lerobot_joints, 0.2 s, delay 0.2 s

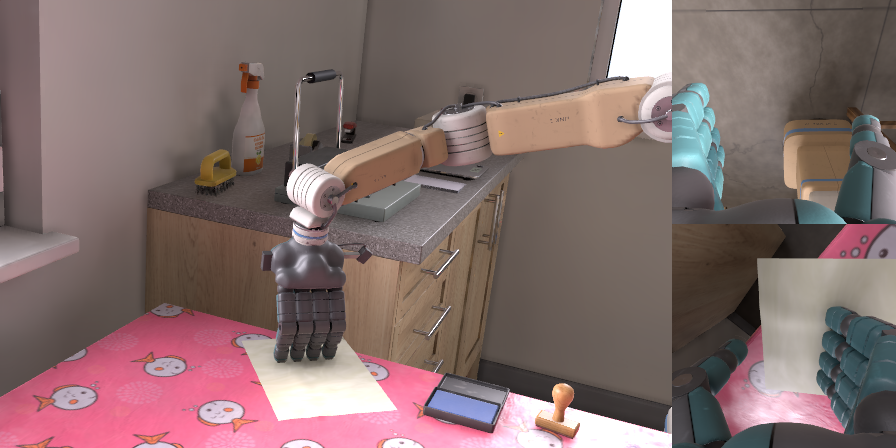R joints -6 74 65 -108 80 115, 280 -779 784, -10 -9 -99, 76 63 -14, 88, tips 0 -58 180, 43 56 184, 14 56 184, -14 56 184, -43 56 184. L joints 52 12 44 14 -94 95, 668 242 761, 0 0 -100, 0 -100 0, 156, tips 0 97 180, 43 -93 183, 14 -93 183, -14 -93 183, -43 -93 183. Torso joints 485. Camera 1458 -293 1363, -90 -33 -29, -37 93 9
{"right_j1.pos": -5.9, "right_j2.pos": 74.3, "right_j3.pos": 64.5, "right_j4.pos": -108.3, "right_j5.pos": 79.7, "right_j6.pos": 114.8, "right_grip.pos": 56, "right_thumb_x.pos": 0.0, "right_thumb_y.pos": -57.5, "right_thumb_z.pos": 180.4, "right_index_x.pos": 42.7, "right_index_y.pos": 55.9, "right_index_z.pos": 183.5, "right_middle_x.pos": 14.2, "right_middle_y.pos": 55.9, "right_middle_z.pos": 183.5, "right_ring_x.pos": -14.2, "right_ring_y.pos": 55.9, "right_ring_z.pos": 183.5, "right_little_x.pos": -42.7, "right_little_y.pos": 55.9, "right_little_z.pos": 183.5, "left_j1.pos": 52.4, "left_j2.pos": 12.2, "left_j3.pos": 44.5, "left_j4.pos": 14.1, "left_j5.pos": -94.0, "left_j6.pos": 95.5, "left_grip.pos": 100, "left_thumb_x.pos": 0.0, "left_thumb_y.pos": 96.6, "left_thumb_z.pos": 180.2, "left_index_x.pos": 42.7, "left_index_y.pos": -93.4, "left_index_z.pos": 183.4, "left_middle_x.pos": 14.2, "left_middle_y.pos": -93.4, "left_middle_z.pos": 183.4, "left_ring_x.pos": -14.2, "left_ring_y.pos": -93.4, "left_ring_z.pos": 183.4, "left_little_x.pos": -42.7, "left_little_y.pos": -93.4, "left_little_z.pos": 183.4, "t1.pos": 484.9}

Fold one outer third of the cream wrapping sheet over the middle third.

{"right_j1.pos": -15.5, "right_j2.pos": 77.7, "right_j3.pos": 68.1, "right_j4.pos": -98.3, "right_j5.pos": 73.0, "right_j6.pos": 128.0, "right_grip.pos": 56, "right_thumb_x.pos": 0.0, "right_thumb_y.pos": -57.6, "right_thumb_z.pos": 180.4, "right_index_x.pos": 42.7, "right_index_y.pos": 56.7, "right_index_z.pos": 183.8, "right_middle_x.pos": 14.2, "right_middle_y.pos": 56.7, "right_middle_z.pos": 183.8, "right_ring_x.pos": -14.2, "right_ring_y.pos": 55.7, "right_ring_z.pos": 183.7, "right_little_x.pos": -42.7, "right_little_y.pos": 54.6, "right_little_z.pos": 184.2, "left_j1.pos": 52.4, "left_j2.pos": 12.2, "left_j3.pos": 44.4, "left_j4.pos": 14.0, "left_j5.pos": -94.0, "left_j6.pos": 95.5, "left_grip.pos": 100, "left_thumb_x.pos": 0.0, "left_thumb_y.pos": 96.6, "left_thumb_z.pos": 180.2, "left_index_x.pos": 42.7, "left_index_y.pos": -93.4, "left_index_z.pos": 183.4, "left_middle_x.pos": 14.2, "left_middle_y.pos": -93.4, "left_middle_z.pos": 183.4, "left_ring_x.pos": -14.2, "left_ring_y.pos": -93.4, "left_ring_z.pos": 183.4, "left_little_x.pos": -42.7, "left_little_y.pos": -93.4, "left_little_z.pos": 183.4, "t1.pos": 484.7}
